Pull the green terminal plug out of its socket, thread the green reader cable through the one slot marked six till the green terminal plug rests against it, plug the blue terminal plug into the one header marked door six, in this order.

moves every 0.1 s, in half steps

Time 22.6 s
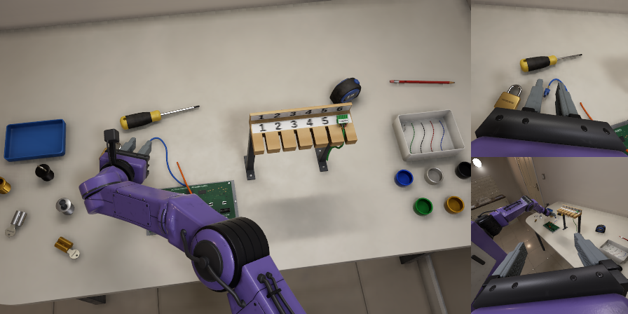C567 R628640263413531539542504591094e690602162 L447737359517562577598500478028e499657279

L501544514500510500500
L501536510502506500497
L502530508
L502526506
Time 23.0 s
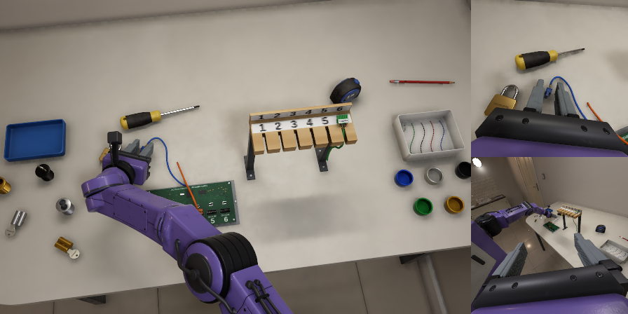C567 R628640263413531539542504591094e690602162 L447743361520561576597500475025e495667276

L500518504
hold
L500504500
L500500500500500500475
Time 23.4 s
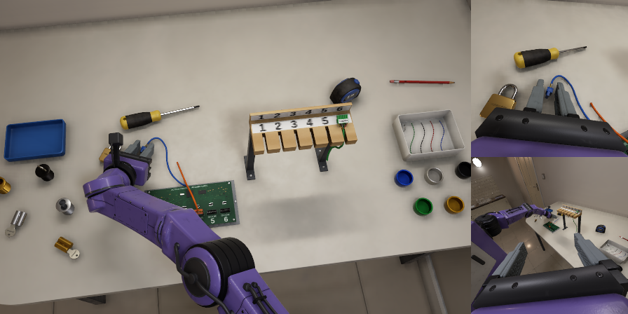C567 R628640263413531539542504591094e690602162 L447745361520561577597500475025e495670275

hold
hold
L500500500
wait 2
L504478494498498500500
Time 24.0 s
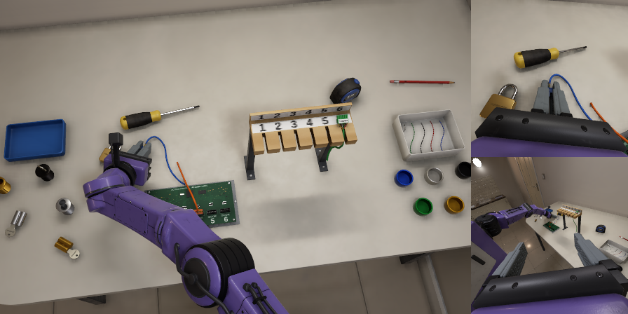C567 R628640263413531539542504591094e690602162 L447745361520561577597500475010e495670275

L509458486494492498500
L517442475482478493500
L522438461470462490500
L527438447464448490500
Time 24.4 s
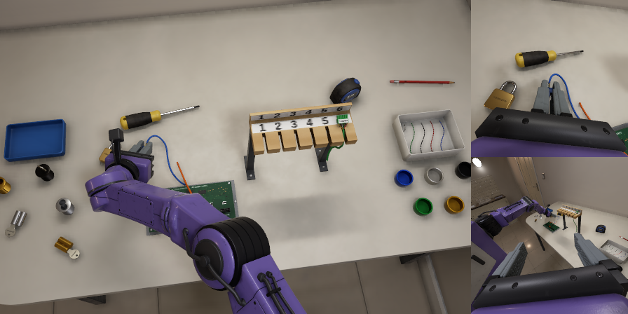C567 R628640263413531539542504591094e690602162 L449738358514566573599496484010e501656281

L530442436462438492500
L534450426464432492500
L539460416466428494500
L543468408472426498500e638436506
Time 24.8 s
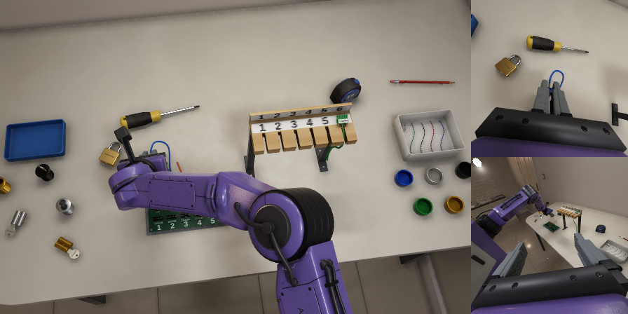C567 R628640263413531539542504591094e690602162 L455730347494580560597491521010e522639286

L548476400476426501500
L552484397480424505500
L554490393482424507500
L556498393487422511500
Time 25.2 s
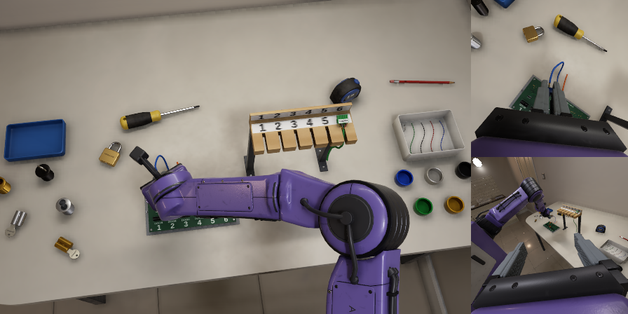C567 R628640263413531539542504591094e690602162 L462727331471586543580497560010e544632285

L556504393491424516500
L554512395497424520500
L552516399501426522500e618528460
L547522408505428526500e623566457
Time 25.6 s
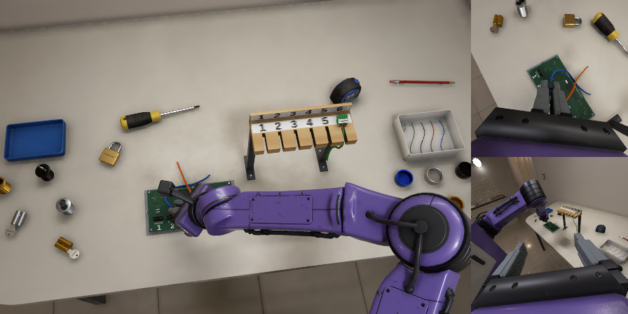C567 R628640263413531539542504591094e690602162 L471728314450583524549505587010e564634280

L545526416508430529500
L540536426512432533500
L538546432514436535500e615680414
L531560442512448531500e574648428
